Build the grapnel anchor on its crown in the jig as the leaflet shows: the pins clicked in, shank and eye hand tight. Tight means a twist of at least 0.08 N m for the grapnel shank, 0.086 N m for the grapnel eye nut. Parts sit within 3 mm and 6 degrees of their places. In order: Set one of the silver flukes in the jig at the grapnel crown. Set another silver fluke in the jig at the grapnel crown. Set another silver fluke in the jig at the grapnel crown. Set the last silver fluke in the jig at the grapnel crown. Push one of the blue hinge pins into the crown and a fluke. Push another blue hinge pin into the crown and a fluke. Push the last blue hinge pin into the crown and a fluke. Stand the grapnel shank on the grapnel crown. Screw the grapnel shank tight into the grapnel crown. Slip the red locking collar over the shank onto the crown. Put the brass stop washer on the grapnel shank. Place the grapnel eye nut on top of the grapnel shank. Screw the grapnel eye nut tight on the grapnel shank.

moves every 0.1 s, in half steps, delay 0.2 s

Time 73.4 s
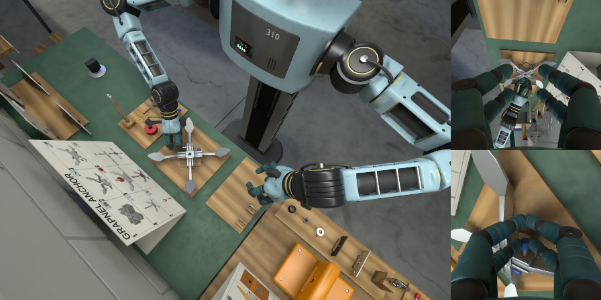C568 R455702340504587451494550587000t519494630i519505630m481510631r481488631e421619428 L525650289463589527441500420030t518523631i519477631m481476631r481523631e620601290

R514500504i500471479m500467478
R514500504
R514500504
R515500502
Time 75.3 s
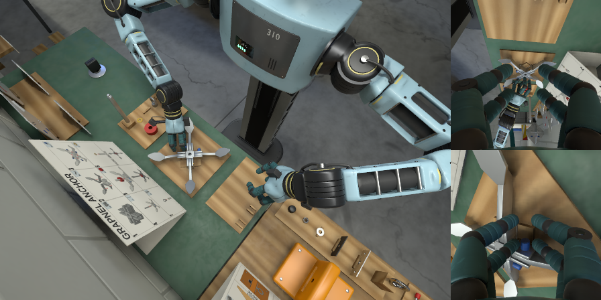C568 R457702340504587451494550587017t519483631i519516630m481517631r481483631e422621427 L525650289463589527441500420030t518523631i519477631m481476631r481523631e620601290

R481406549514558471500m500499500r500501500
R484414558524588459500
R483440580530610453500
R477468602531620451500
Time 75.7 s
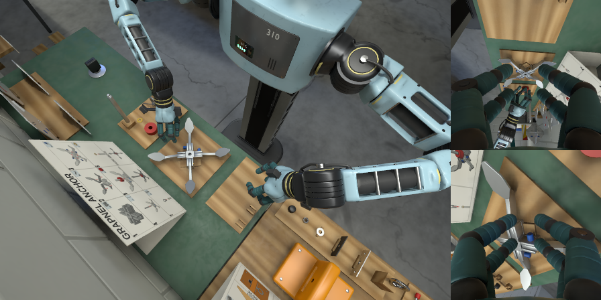C568 R452689346503589454519544588020t519481631i519518631m481519631r481481631e421613435 L525650289463589528441500420030t518523631i519477631m481476631r481523631e620602290

R471486617531626455500
R466494621532628461500
R463498618533630468500
R464506609532632473500
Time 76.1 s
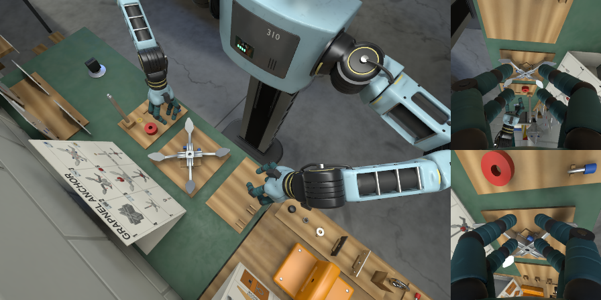C568 R447683364502595470583516554021t519481631i519518631m481519631r481481631e425607449 L525650289463589528441500420030t518523631i519477631m481476631r481523631e620602290

R485528598533632480500
R507548587531628486500
R527560572527610493500
R538556555520584498500
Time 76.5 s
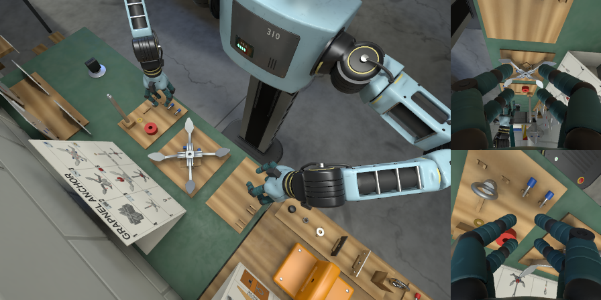C568 R442685383501599488597497477020t519481631i519518631m481519631r481481631e431602460 L525650290463589528441500420030t518523631i519477631m481476631r481523631e620602290

R532536533512550500500
R519516516
hold
hold
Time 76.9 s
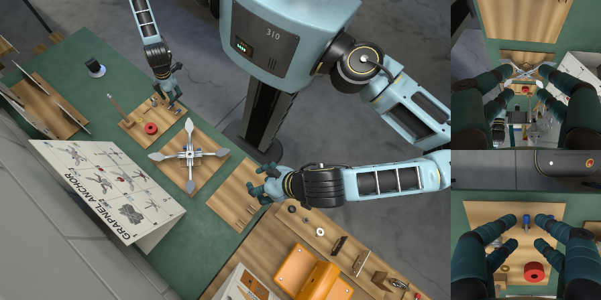C568 R447694392500600499576500435020t519481631i519518631m481519631r481481631e430604459 L525650289463589527441500420030t518523631i519477631m481476631r481523631e620602290

hold
R508518510
R514534515500502500500
R518544517
R514542513
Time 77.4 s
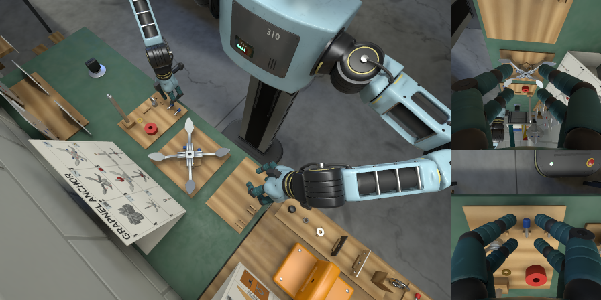C568 R448696393500600500575500434020t519481631i519518631m481519631r481481631e430605459 L525650289463589527441500420030t518523631i519477631m481476631r481523631e620602290

R508538510
R504532505
R503520502
R502510501
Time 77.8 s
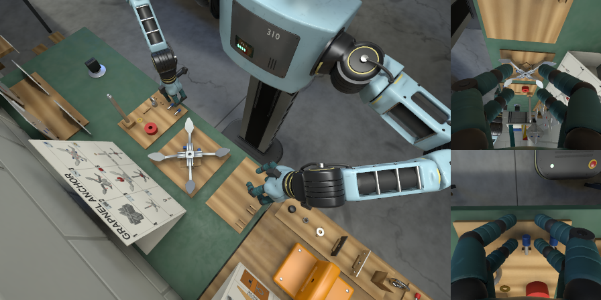C568 R450704395500600500575500433020t519481631i519518631m481519631r481481631e429608457 L525650289463589527441500420030t518523631i519477631m481476631r481523631e620602290

hold
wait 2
Rt500504500i500495500m500495500r500505500
hold
Rt500505500i500495500m500495500r500505500
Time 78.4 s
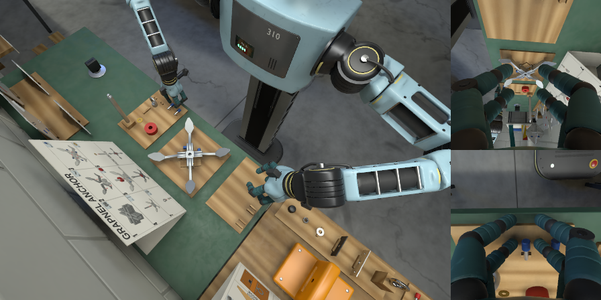C568 R451705395499600500574500433020t519481631i519518631m481518631r481481631e429609456 L525650289463589527441500420030t518523631i519477631m481476631r481523631e620602290

Rt500505500i500495500m500495500r500505500
Rt500505500i500495500m500495500r500505500
Rt500505500i500495500m500495500r500505500
Rt500505500i500495500m500499500r500501500
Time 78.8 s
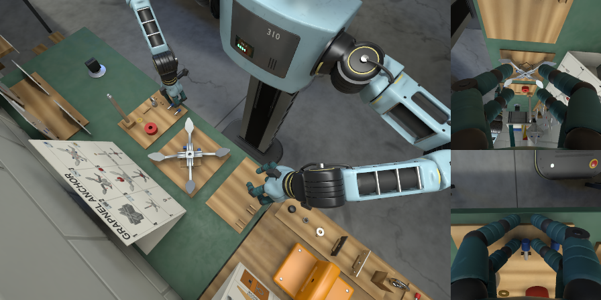C568 R451705395499600500574500433010t519487631i519513631m481514631r481486631e429609456 L525650289463589527441500420030t518523631i519477631m481476631r481523631e620602290

Rt500505500i500495500
Rt500503500i500497500m500498499r500503499
Rt500502499i500496498m500493498r500508498
Rt500505497i500491495m500488495r500512495
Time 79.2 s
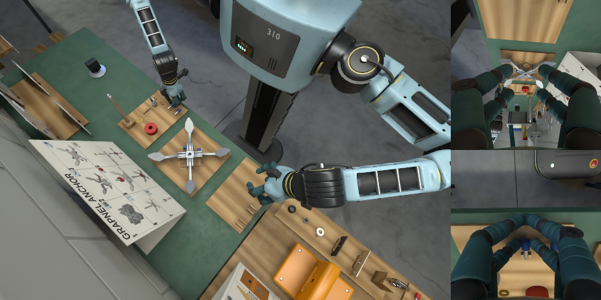C568 R451705395499600500574500433000t519493631i519507631m481513632r481487632e429609456 L525650289463589527441500420030t518523631i519477631m481476631r481523631e620602290

Rt500506496i500488494m500485494r500515494
Rm500485494
Rt500506497
R501500503r500514494
R501490503i500490495
R499476502
R492452493
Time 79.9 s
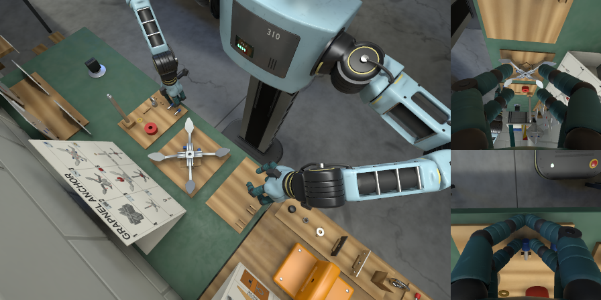C568 R450705395499600500574500433000t519494630i519505630m481511631r481488631e429609456 L525650289463589527441500420030t518523631i519477631m481476631r481523631e620602290

R484436484500498500500
R484428468499480497500
R489432452500454493500
R502452434497420489500
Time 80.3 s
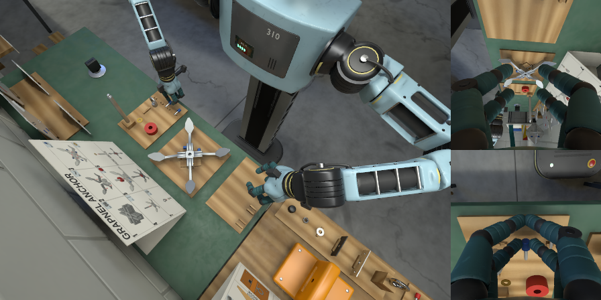C568 R449698394500600500575500434000t519494630i519505630m481511631r481488631e430606458 L525650289463589527441500420030t518523631i519477631m481476631r481523631e620602290

R513474422496394486500
R516488414493378484500
R513492410490372482500e466528413
R511492407485372482500e469520410
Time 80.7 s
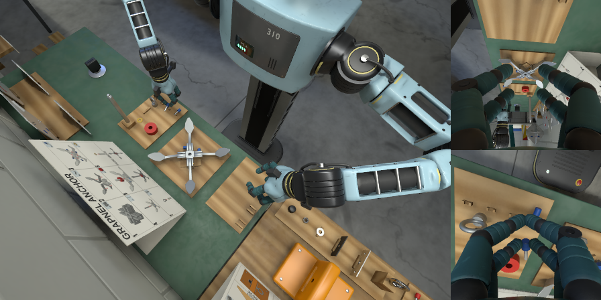C568 R449689384506600500595495469000t519494630i519505630m481511631r481488631e427607453 L525650289463589527441500420030t518523631i519477631m481476631r481523631e620602290

R511492407481372482500
R511492407476372481500
R509494406473372482500
R509494406469374482500
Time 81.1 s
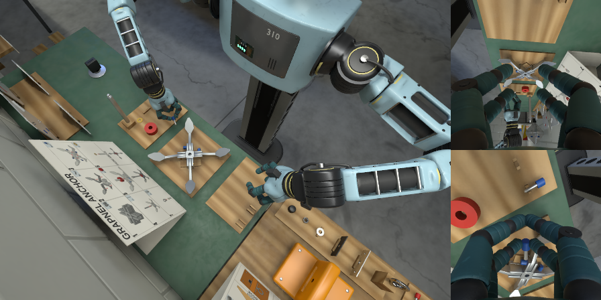C568 R451688367517599502587485547000t519494630i519505630m481511631r481488631e421612437 L525650289463589527441500420030t518523631i519477631m481476631r481523631e620601290

R508494407466376482500
R508492407462376482500
R508492407460378481500
R510494408456378481500
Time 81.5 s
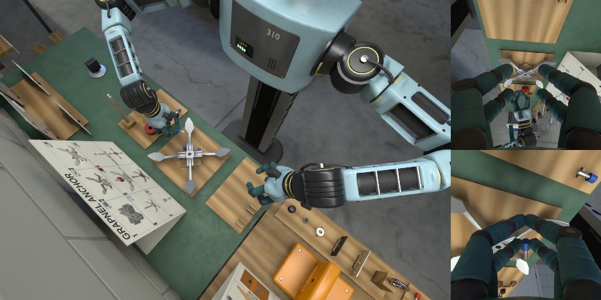C568 R453687350527596503526490596000t519494630i519505630m481511631r481488631e420616421 L525650289463589527441500420030t518523631i519477631m481476631r481523631e620601290

R510494408453380482500
R508494407448382481500
R508494407447384480500
R509498410446386482500
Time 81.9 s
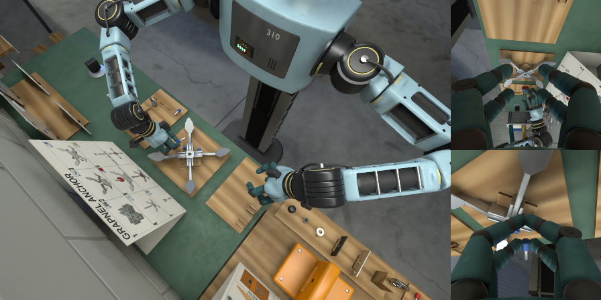C568 R455686333537593503452516586000t519494630i519505630m481511631r481488631e423619405 L525650289463589527441500420030t518523631i519477631m481476631r481523631e620601290

R509504417446394482500
R508524435453414486500
R506546457464440490500
R506568482480466495500
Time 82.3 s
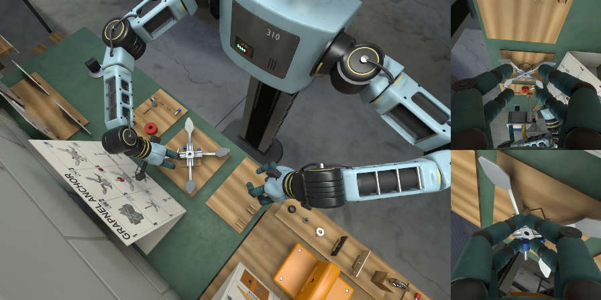C568 R457685316547588504414544526000t519494630i519505630m481511631r481488631e430623389 L525650289463589527441500420030t518523631i519477631m481476631r481523631e620601290

R506576501489486498500
R509570512
R514552515
R512530512
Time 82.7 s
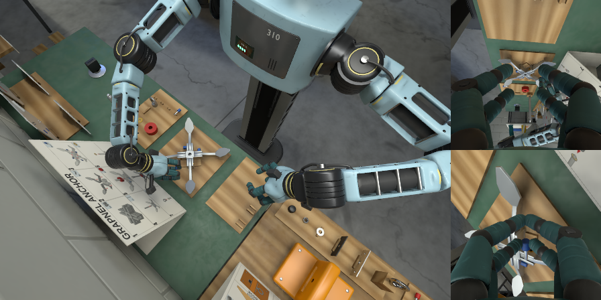C568 R458695310551586505414551494000t519494630i519505630m481511631r481488631e437627382 L525650289463589527441500420030t518523631i519477631m481476631r481523631e620601290

hold
hold
R500500504
hold
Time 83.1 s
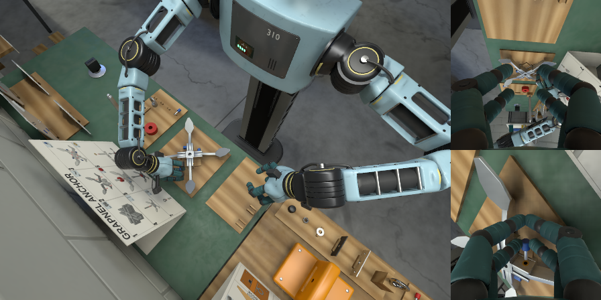C568 R460702312550586504414550494000t519494630i519505630m481511631r481488631e438630383 L525650289463589528441500420030t518523631i519477631m481476631r481523631e620601290

hold
R500498507497494501500
R501496510494490499500
R501496510494490499500
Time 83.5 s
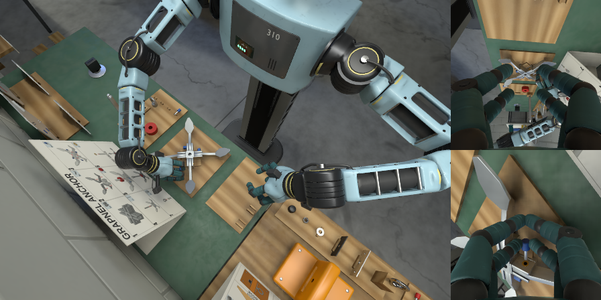C568 R460702312550587504414550494000t519494630i519505630m481511631r481488631e438630383 L525650289463589528441500420030t518523631i519477631m481476631r481523631e620601290

R501498510
R499498509
R498498511
R498498511
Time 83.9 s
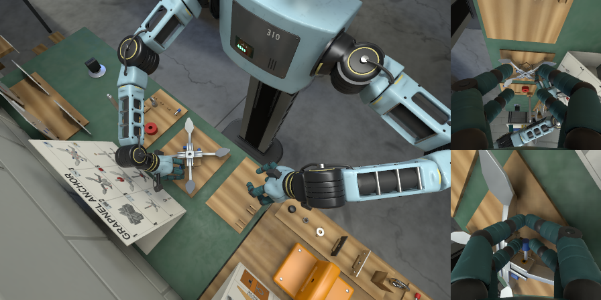C568 R461702313550586503414550488000t519494630i519505630m481511631r481488631e437631384 L525650289463589528441500420030t518523631i519477631m481476631r481523631e620601290

R500500512
hold
hold
hold
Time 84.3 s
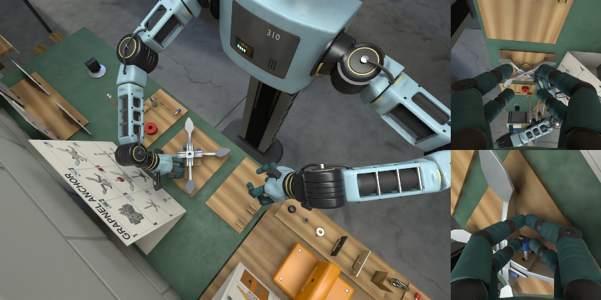C568 R460702314550586503414550488000t519494630i519505630m481511631r481488631e436631385 L525650289463589528441500420030t518523631i519477631m481476631r481523631e620601290

R499498502
R500498496
R502498492
R502498489
hold
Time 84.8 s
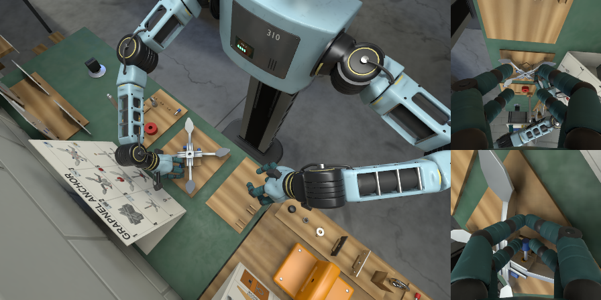C568 R460702314550586504414550488000t519494630i519505630m481511631r481488631e436631385 L525650289463589528441500420030t518523631i519477631m481476631r481523631e620601290

hold
hold
hold
hold
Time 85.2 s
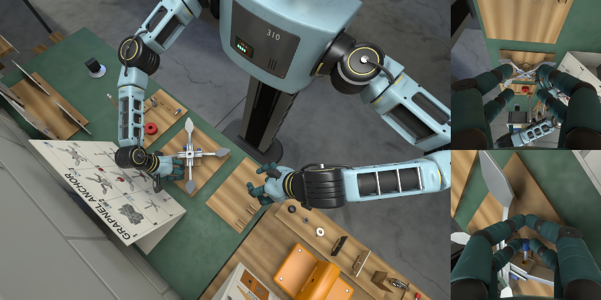C568 R460702312550586504414550488000t519494630i519505630m481511631r481488631e438630383 L525650289463589528441500420030t518523631i519477631m481476631r481523631e620601290

R500498504499498502500
R500498507
R499498509
R501500510
R500500512
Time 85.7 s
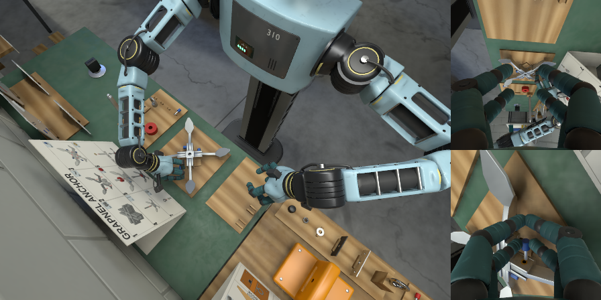C568 R460702313550587504414550487000t519494630i519505630m481511631r481488631e437630384 L525650289463589528441500420030t518523631i519477631m481476631r481523631e620601290

R500500512
R498498511
hold
hold
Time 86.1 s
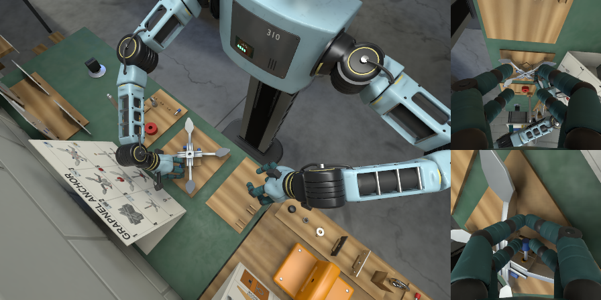C568 R460702314549587504414550487000t519494630i519505630m481511631r481488631e436630385 L525650289463589528441500420030t518523631i519477631m481476631r481523631e620601290

hold
R500500507
R499500509
hold
hold
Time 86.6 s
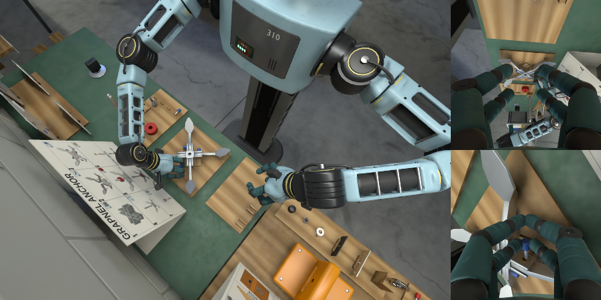C568 R461702314550587504414550487000t519494630i519505630m481511631r481488631e436630386 L525650289463589528441500420030t518523631i519477631m481476631r481523631e620601290

hold
R500500504
R500500500
R499500497
R500498496
R500498493
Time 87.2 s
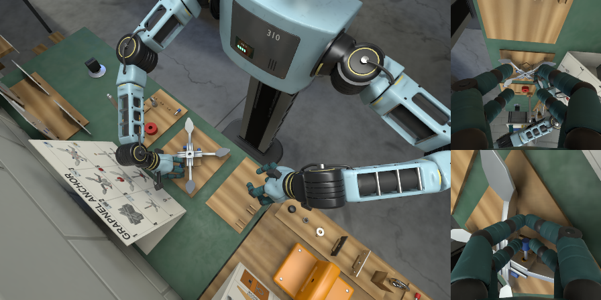C568 R460702314550587504414550487000t519494630i519505630m481511631r481488631e436630386 L525650289463589528441500420030t518523631i519477631m481476631r481523631e620601290

R501498491
hold
hold
hold
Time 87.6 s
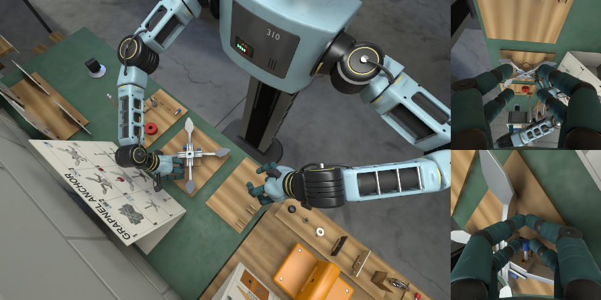C568 R460702313550587504414550487000t519494630i519505630m481511631r481488631e437630384 L525650289463589528441500420030t518523631i519477631m481476631r481523631e620601290

hold
R500498504
R501498505
R502498508
R501498510
